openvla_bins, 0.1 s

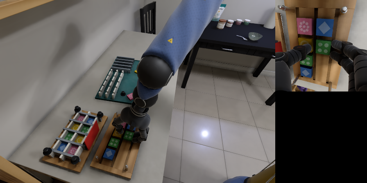R -40 180 635, -24 64 73, 93 36 -1, 46, tips 0 -35 177, 15 33 178, -15 33 178. Base. Camera 623, 3 -71 -70

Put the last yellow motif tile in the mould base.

129 124 125 128 128 128 76 128 128 128 128 128 128 128 128 128 128 128 128
